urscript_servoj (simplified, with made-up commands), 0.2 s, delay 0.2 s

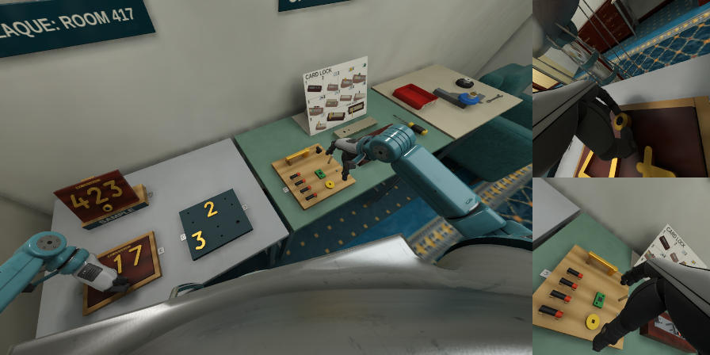R joints -1 49 -3 120 35 -71 26, 413 -355 189, 0 0 -100, 100 0 0, 96, tips 15 -12 123, 21 106 124, 4 106 125. L joints 9 54 -28 74 88 -89 -132, 254 415 24, 0 -1 -100, 60 80 0, 14, tips 18 -26 107, 17 -66 108, 7 -45 63. Torso joints 481. Base. Camera 93 -18 676, 55 -14 -82, -25 -97 0
right: servoj([-0.0134, 0.8507, -0.0562, 2.0975, 0.6112, -1.2439, 0.4466])
right: rq_move(0)
right: set_thumb([0.015, -0.012, 0.123])
right: set_index([0.021, 0.106, 0.124])
right: set_middle([0.004, 0.106, 0.125])
left: servoj([0.1575, 0.9425, -0.4848, 1.2904, 1.5303, -1.5504, -2.2961])
left: rq_move(217)
left: set_thumb([0.018, -0.026, 0.107])
left: set_index([0.017, -0.066, 0.108])
left: set_middle([0.007, -0.045, 0.063])
set_torso([0.481])
set_base([0.000, 0.000, 0.0000])

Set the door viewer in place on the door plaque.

left: servoj([-0.2863, 0.9952, -0.1382, 1.4605, 1.7571, -1.0479, -1.7129])
left: rq_move(199)
left: set_thumb([0.016, -0.022, 0.107])
left: set_index([0.016, -0.070, 0.108])
left: set_middle([0.007, -0.044, 0.065])
set_base([0.000, 0.000, 0.0003])
